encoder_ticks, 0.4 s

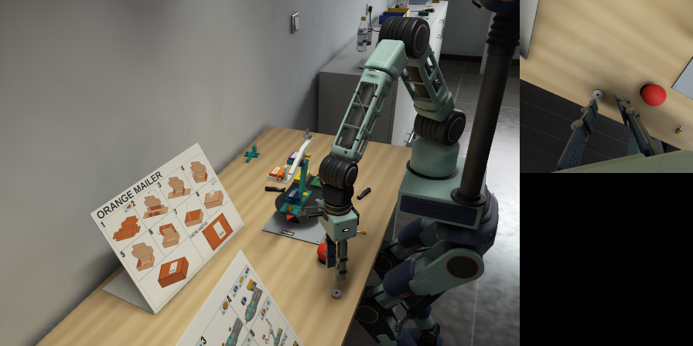R joints -63 32 9 107 -6 43 33, 195 441 79, -1 -2 -100, 66 -75 1, 42. Torso joints 288. Base. Camera -34 1288 865, 39 -77 -50, -90 -43 -4
1336,2414,2145,3262,1978,2535,2421,42,288,0,0,2048

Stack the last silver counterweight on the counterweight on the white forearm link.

1313,2447,2145,3241,1962,2517,2430,42,288,0,0,2048
